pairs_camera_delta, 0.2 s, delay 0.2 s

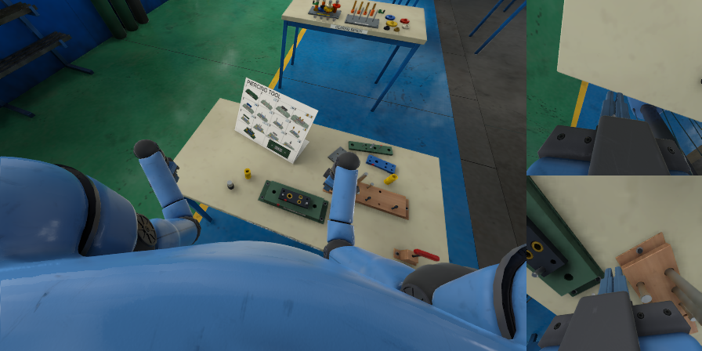R 307 56 835, 0 47 88, 66 -66 35, 5. L -413 15 820, 0 47 88, 98 16 -8, 5. Base. Camera 831, 0 -47 -88

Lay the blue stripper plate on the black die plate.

R: position x=+0 y=+0 z=+1 grip=+2 | L: position x=+0 y=+0 z=+0 grip=+2 | base forward=-2 left=-11 turn_left=+1.4
